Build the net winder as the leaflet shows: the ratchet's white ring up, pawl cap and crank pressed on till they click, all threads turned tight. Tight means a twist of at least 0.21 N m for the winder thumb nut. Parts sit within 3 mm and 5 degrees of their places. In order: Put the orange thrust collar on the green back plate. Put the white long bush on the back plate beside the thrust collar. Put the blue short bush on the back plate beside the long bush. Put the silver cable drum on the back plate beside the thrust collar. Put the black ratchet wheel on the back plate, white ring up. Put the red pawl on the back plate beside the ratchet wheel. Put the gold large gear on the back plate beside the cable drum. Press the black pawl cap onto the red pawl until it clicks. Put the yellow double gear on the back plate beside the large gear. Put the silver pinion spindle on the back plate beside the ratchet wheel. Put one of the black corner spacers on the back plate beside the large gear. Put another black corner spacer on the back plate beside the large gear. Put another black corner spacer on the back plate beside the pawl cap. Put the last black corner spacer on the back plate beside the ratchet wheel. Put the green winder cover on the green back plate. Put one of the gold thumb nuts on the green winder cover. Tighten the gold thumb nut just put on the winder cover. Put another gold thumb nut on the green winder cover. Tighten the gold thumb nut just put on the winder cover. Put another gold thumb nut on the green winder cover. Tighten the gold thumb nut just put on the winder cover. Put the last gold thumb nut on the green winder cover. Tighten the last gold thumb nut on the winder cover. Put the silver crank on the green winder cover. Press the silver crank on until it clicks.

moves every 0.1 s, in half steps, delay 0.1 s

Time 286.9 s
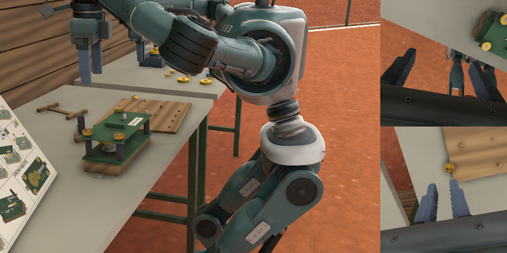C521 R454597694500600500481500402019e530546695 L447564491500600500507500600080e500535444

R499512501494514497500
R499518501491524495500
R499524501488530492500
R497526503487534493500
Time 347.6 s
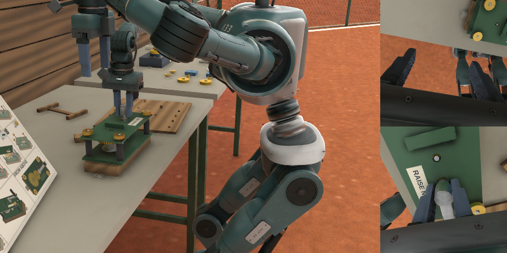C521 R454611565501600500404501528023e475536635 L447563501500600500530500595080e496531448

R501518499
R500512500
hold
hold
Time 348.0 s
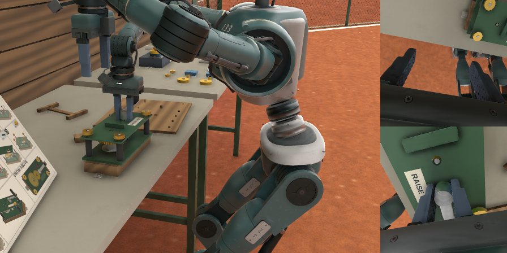C521 R454614565501600500404501528023e475538634 L447563502500600500530500595080e496531448

R500502500500500500510
hold
hold
hold
R500492500
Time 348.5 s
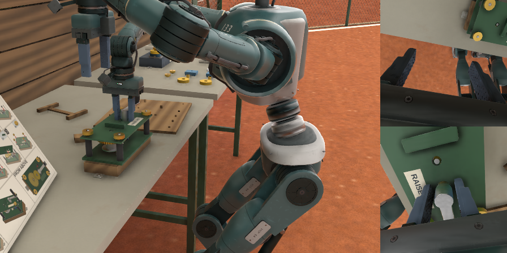C521 R454614565500600500404501528033e475538634 L447563501500600500530500595080e496531448

R500482500
R500474500
R500472500
R500472500
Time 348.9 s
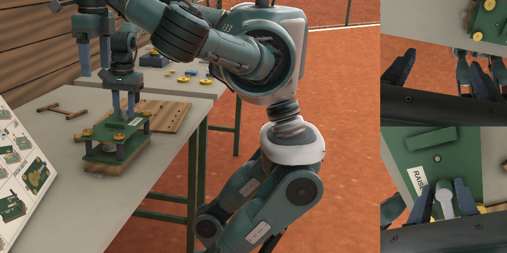C521 R454610565500600500404500528033e475536634 L447563501500600500530500595080e496531448

R500474500
R500480500
hold
hold
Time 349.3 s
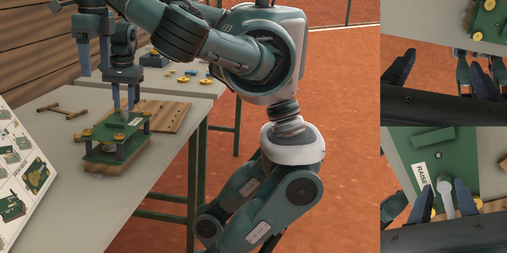C521 R454605565500600500404500528033e476534635 L447563501500600500530500595080e496531448

R500500500500500500467
hold
hold
hold
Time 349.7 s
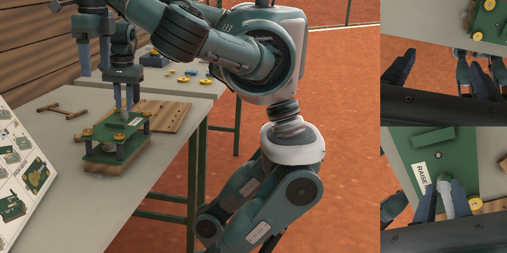C521 R454605565500600500404500528018e476534635 L447563501500600500530500595080e496531448

hold
hold
R500502500
R500510500
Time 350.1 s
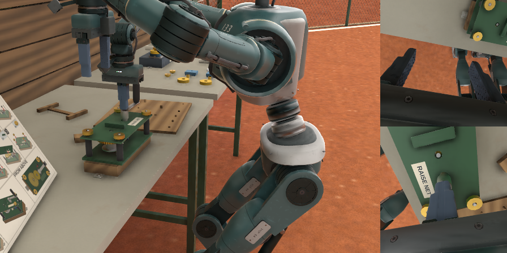C521 R454605565500600500404500528000e476534635 L447563501500600500530500595080e496531448

R500518500
R500514500
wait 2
R500518503
R500522503
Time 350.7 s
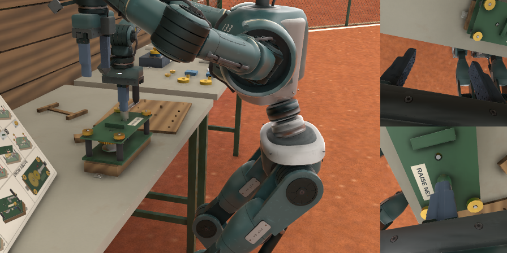C521 R454606564500600499404500528000e476534635 L447563501500600500530500595080e496531448

R500528503
R500534503
hold
hold
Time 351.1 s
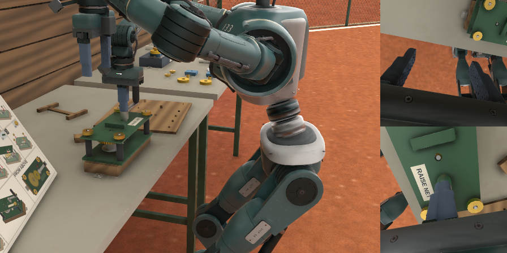C521 R454607564500600499404500528000e476535635 L448563502500600500530500595080e496531448

hold
R502522504
R502510504
R502500504
R500492503500500500533
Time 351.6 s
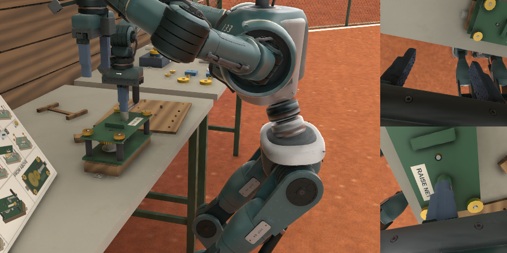C521 R454607564500600499404500528000e476535635 L447563501500600500530500596080e496531448

R500490500
R500494500
hold
hold
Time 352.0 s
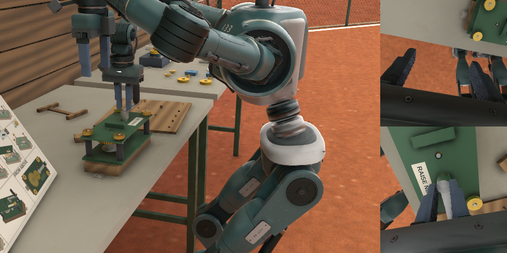C521 R454605565500600499404500528023e476534635 L447563501500600500530500595080e496531448

hold
hold
R500510500
R500520500
R500524500
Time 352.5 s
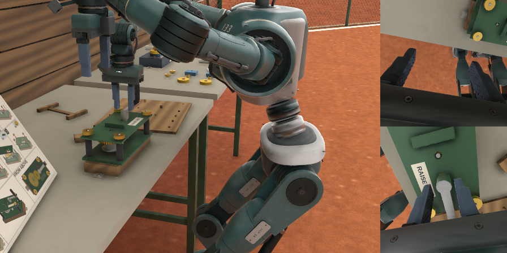C521 R454606565500600499404500528033e476534635 L447563501500600500530500595080e496531448

R500524500
R500524500e498504493
R500520500
R500512500
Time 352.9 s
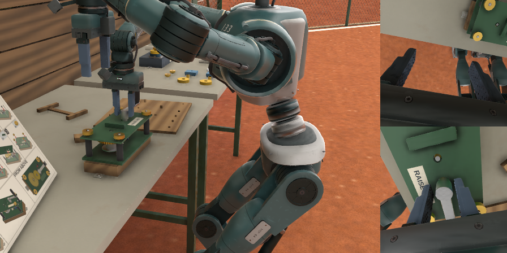C521 R454611565500600499404500528033e475536635 L447563501500600500530500596080e496531448

hold
hold
R500500500500500500467
hold
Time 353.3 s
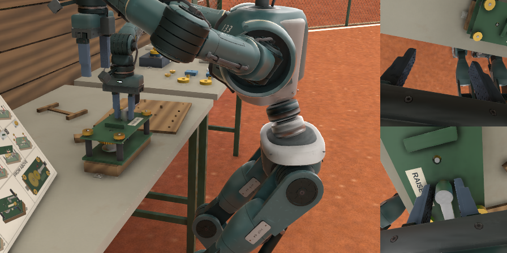C521 R454613565500600499404500528033e475537634 L447563501500600500530500595080e496531448

hold
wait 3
R500498500
R500496500
R500494500
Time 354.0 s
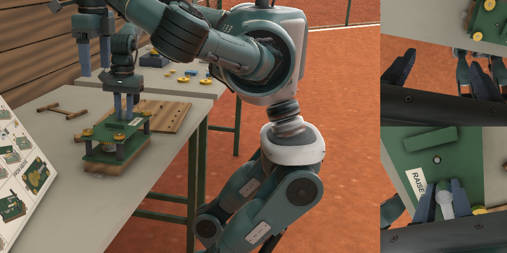C521 R454613565500600499404500528023e475537634 L447563501500600500530500595080e496531448

R500492500
hold
R500496500
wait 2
R500500500
R500504500501500501510
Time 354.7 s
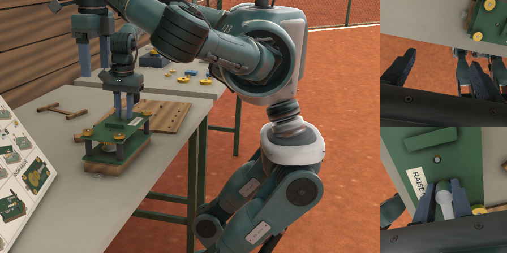C521 R454612565500600499404500528023e475536635 L447563501500600500530500595080e496531448

R500504500501500501507
hold
R500502500
R500498500
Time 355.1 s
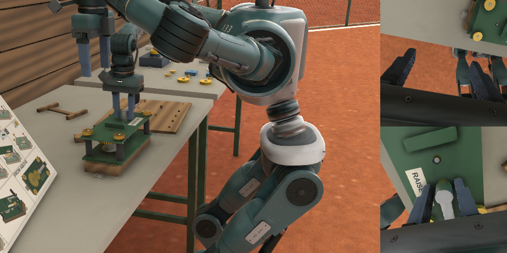C521 R454612565499600500404500528033e475536634 L447563501500600500530500595080e496531448

R500482500
R500458500
R501430501
R503408503500500500540
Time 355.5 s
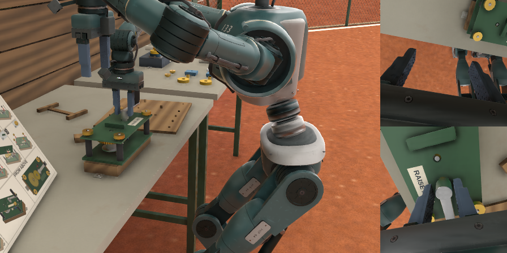C521 R454608565499600500404499528030e476534635 L447563501500600500530500595080e496531448

R505394507500500500540
R505392513500500500540
R509394522500500500540
R518400536
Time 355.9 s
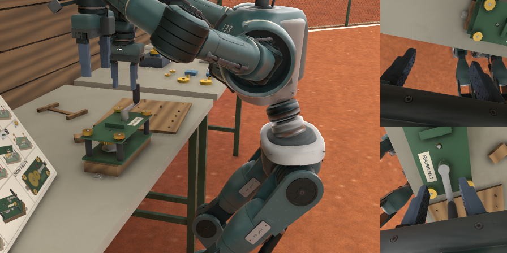C521 R455587566499600500404499528049e480525637 L447563501500600500530500595080e496531448

R531422555e536460552
R540448575
R546478586
R543500583
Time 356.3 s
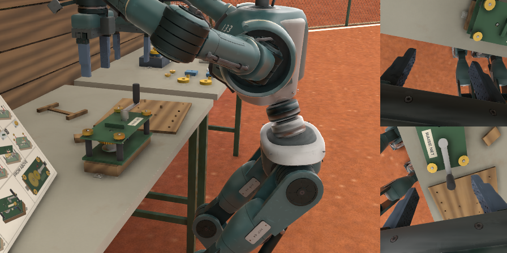C521 R461570577499600499404499528080e487517648 L447563501500600500530500595080e496531448

R531516561
R520522537
R509516517
hold
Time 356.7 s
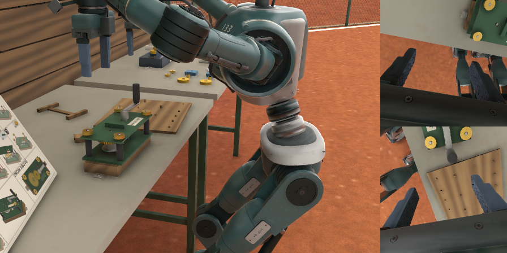C521 R468572591499600499404499528080e494519662 L447563502500600500530500595080e496531448

hold
hold
hold
hold
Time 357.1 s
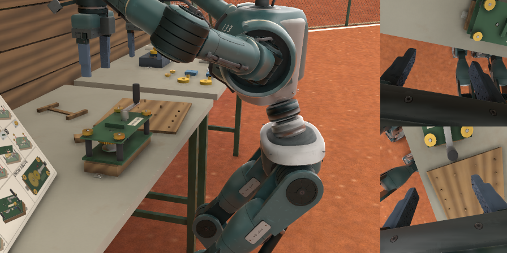C521 R468572591499600500404499528080e494520662 L447563501500600500530500596080e496531448

hold
hold
hold
hold
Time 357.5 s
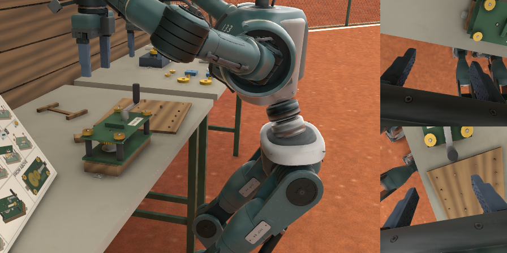C521 R468572591499600500404499528080e494520662 L447563501500600500530500595080e496531448

done
